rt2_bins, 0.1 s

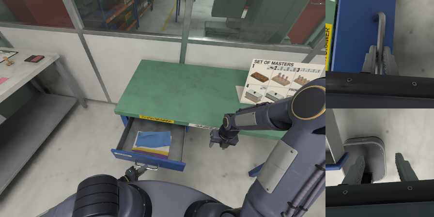R 396 -212 918, 1 0 -100, 0 -100 0, 54. L 278 159 728, 74 -57 -35, -42 1 -91, 12. Base. Head 10 50. Camera 47 14 1585, 63 11 -77, 17 -98 0

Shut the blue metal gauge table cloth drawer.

0 128 128 128 128 128 128 129 135 128 128 128 128 128 255 128 128 128 128 128
